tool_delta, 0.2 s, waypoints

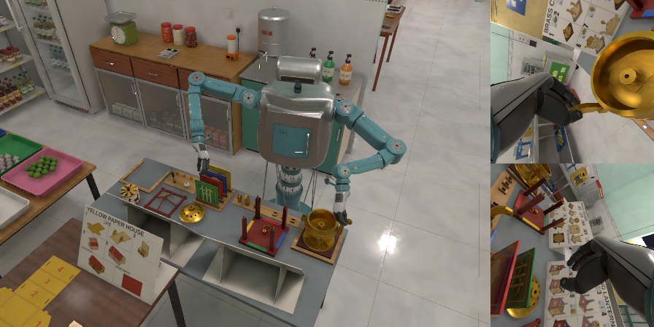R -228 1157 1321, -23 92 -33, 50 -18 -85, 28, tips 15 25 124, 20 68 125, 4 68 125. L 430 1201 1031, 39 90 -20, 46 0 89, 7, tips 15 -33 124, 21 -55 125, 4 -56 125. Base. Camera 1404, 0 64 77, 100 1 0

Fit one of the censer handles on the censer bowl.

R500500500500500500501t500500500 L503501504500500500493t501486496i499508497m500506497 B500500500
